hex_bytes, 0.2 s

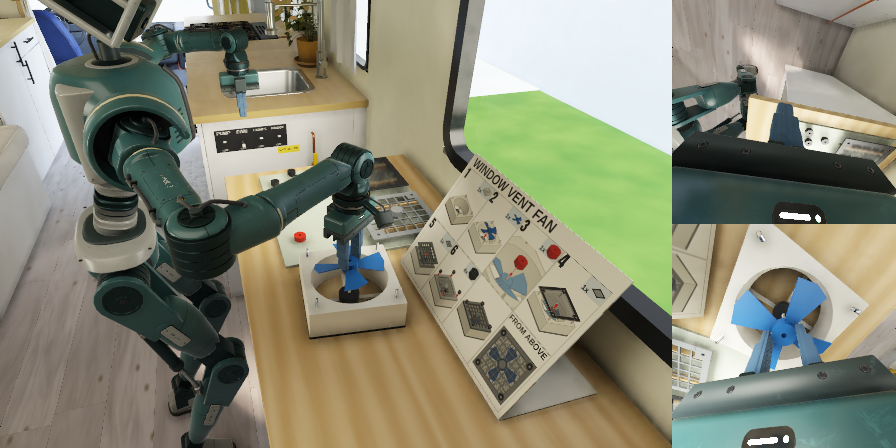R 28 569 717, 0 100 -1, -57 -1 -82, 33. L -285 509 1357, 0 100 0, 96 0 27, 0. Base. Camera 1543, 0 56 83, 100 0 0

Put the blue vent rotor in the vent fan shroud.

7FA7F4842800800800CBB800800800800800800FFF800800800
